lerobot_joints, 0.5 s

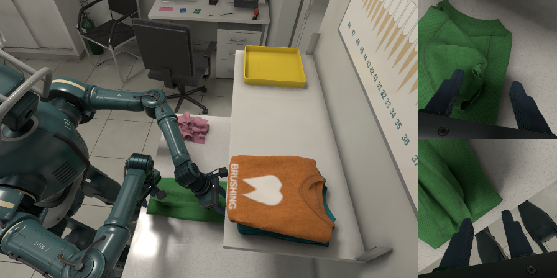R joints 98 25 -97 114 -81 88 -67, 355 -59 983, -6 -6 -100, -42 -90 9, 36. L joints 91 1 -97 67 -121 66 -102, 628 -63 988, 60 -7 -80, 2 -99 11, 59. Torso joints 407. Base. Camera 593 -430 1813, -4 62 -78, 100 6 0
{"right_j1.pos": 98.1, "right_j2.pos": 25.2, "right_j3.pos": -97.2, "right_j4.pos": 113.6, "right_j5.pos": -81.2, "right_j6.pos": 87.6, "right_j7.pos": -67.5, "right_grip.pos": 33, "left_j1.pos": 90.9, "left_j2.pos": 1.2, "left_j3.pos": -97.0, "left_j4.pos": 66.8, "left_j5.pos": -120.7, "left_j6.pos": 66.3, "left_j7.pos": -102.2, "left_grip.pos": 54, "t1.pos": 407.4, "forward.pos": 0.0, "left.pos": 0.0, "turn_left.pos": 0.0}

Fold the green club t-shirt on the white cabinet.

{"right_j1.pos": 94.8, "right_j2.pos": 38.3, "right_j3.pos": -93.9, "right_j4.pos": 116.5, "right_j5.pos": -76.2, "right_j6.pos": 81.5, "right_j7.pos": -60.3, "right_grip.pos": 33, "left_j1.pos": 93.0, "left_j2.pos": 8.0, "left_j3.pos": -96.2, "left_j4.pos": 71.9, "left_j5.pos": -114.2, "left_j6.pos": 75.7, "left_j7.pos": -100.8, "left_grip.pos": 47, "t1.pos": 407.4, "forward.pos": 0.2, "left.pos": 0.0, "turn_left.pos": 0.0}
